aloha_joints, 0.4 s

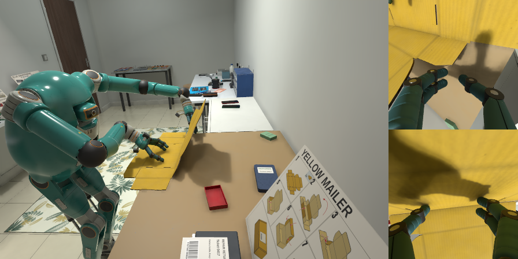R joints 73 33 -81 117 8 -91 10, 482 -5 821, 77 9 -63, -5 100 8, 88, tips 0 -53 145, 12 52 146, -12 51 147. L joints 68 57 -49 74 98 -58 -65, 624 205 847, 27 -54 -80, 0 83 -56, 20, tips 0 19 146, 12 -18 146, -12 -18 146. Torso joints 449. Base. Camera 767 -960 1357, -11 91 -39, 99 9 -7
[1.182, 0.997, -0.858, 1.296, 1.718, -1.011, -1.142, 0.16, 0.000, 0.019, 0.146, 0.012, -0.018, 0.146, -0.012, -0.018, 0.146, 1.275, 0.575, -1.410, 2.043, 0.133, -1.581, 0.181, 0.70, 0.000, -0.053, 0.145, 0.012, 0.052, 0.146, -0.012, 0.051, 0.147, 0.449, 0.000, 0.000, 0.000]

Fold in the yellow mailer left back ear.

[1.104, 1.088, -0.860, 1.487, 1.721, -1.026, -1.162, 0.16, 0.000, 0.019, 0.146, 0.012, -0.018, 0.146, -0.012, -0.018, 0.146, 1.266, 0.576, -1.416, 2.023, 0.138, -1.550, 0.182, 0.58, 0.000, -0.046, 0.146, 0.012, 0.052, 0.147, -0.012, 0.052, 0.147, 0.448, 0.000, 0.000, 0.000]
